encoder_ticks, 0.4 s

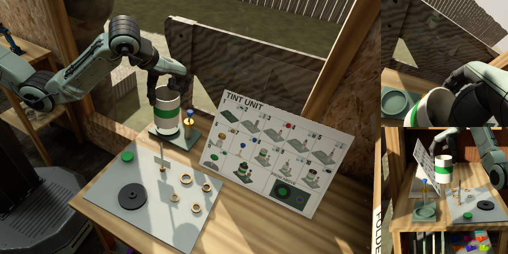R joints -15 46 87 27 -103 -33, 701 273 283, 1 1 -100, 48 88 1, 81, tips 20 2 149, 30 101 150, 8 101 150, -14 51 67. Torso joints 627. Camera 1011 -292 770, -26 67 -70, 91 41 5
1877,2574,3034,2352,875,1670,81,20,2,149,30,101,150,8,101,150,-14,51,67,627

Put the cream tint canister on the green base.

1783,2518,3028,2334,941,1665,66,20,19,149,30,93,150,8,92,149,-14,51,67,627
